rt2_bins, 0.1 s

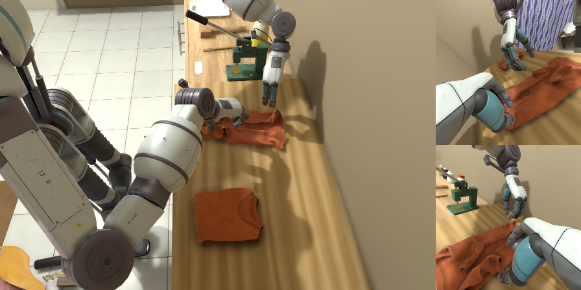R 507 -16 95, -6 20 -98, 94 34 1, 62, tips 21 17 153, 30 99 155, 6 99 154. L 679 100 90, 0 -9 -100, 23 97 -9, 14, tips 21 -41 153, 30 -76 154, 6 -76 154. Base. Camera 437 -731 922, 4 60 -80, 100 -7 0

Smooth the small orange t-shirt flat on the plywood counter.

0 128 131 125 129 130 124 121 128 128 128 128 128 128 128 128 128 128 128 128 128 128 128 224 128 128 128 128 128 128 128 128 128 128 128 128
